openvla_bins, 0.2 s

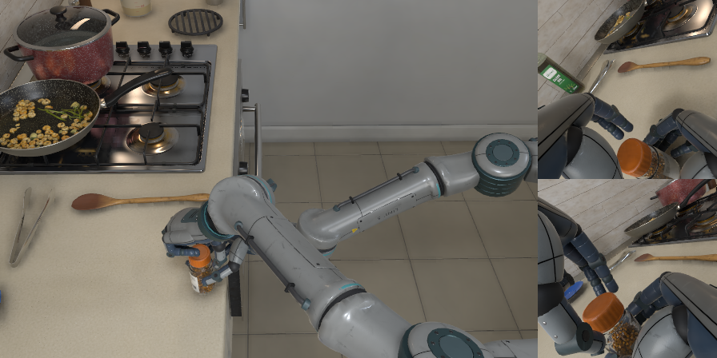R -125 161 933, -73 66 -15, -61 -54 58, 34, tips 16 18 122, 21 66 123, 3 68 123, -12 68 120, -28 62 108. L -123 128 896, -1 73 68, 86 36 -36, 60, tips 15 -10 122, 24 -85 123, 6 -85 123, -9 -31 78, -18 -33 70. Camera 810, 1 -73 -69

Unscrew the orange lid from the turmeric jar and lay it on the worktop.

128 128 128 128 128 128 52 128 128 128 128 128 128 128 128 128 128 128 128 128 128 128 128 129 126 127 141 140 166 128 128 128 128 128 128 128 128 128 128 128 128 128 128 128
